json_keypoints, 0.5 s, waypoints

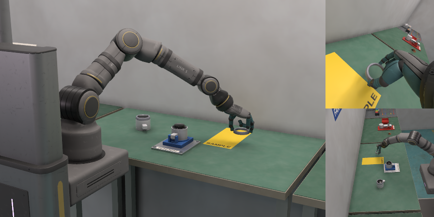R 555 -325 61, 35 6 -93, 19 -98 0, 36, tips 13 5 104, 13 72 105, 5 37 59. Base. Camera -1007 -917 598, 83 49 -27, 51 -86 0
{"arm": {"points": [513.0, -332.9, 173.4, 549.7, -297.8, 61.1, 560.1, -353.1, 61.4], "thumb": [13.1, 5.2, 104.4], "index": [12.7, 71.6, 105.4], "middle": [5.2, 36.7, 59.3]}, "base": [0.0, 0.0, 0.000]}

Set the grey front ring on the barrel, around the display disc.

{"arm": {"points": [434.0, -181.2, 216.9, 471.5, -153.0, 104.6, 479.1, -193.7, 104.5], "thumb": [12.3, 7.3, 104.5], "index": [12.8, 68.8, 105.4], "middle": [5.2, 36.7, 59.2]}, "base": [0.1, 0.1, 0.000]}
